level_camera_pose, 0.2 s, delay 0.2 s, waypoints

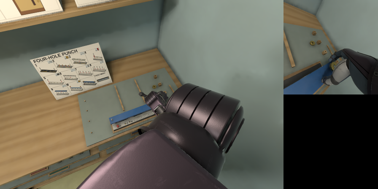R 105 704 356, 0 100 0, 64 0 77, 51, tips 13 9 105, 20 70 105, 8 75 106, -8 33 55, -18 33 50. Base. Head -48 60. Camera 827, 0 87 49, 100 0 0
R526676339500600500564500577051t500500500i500500500m500500500r500500500l500500500 B500500500 E500500

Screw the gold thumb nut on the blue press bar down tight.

R532676340500600500559500581051t499499500i500500501m497499500r500500499l500500499
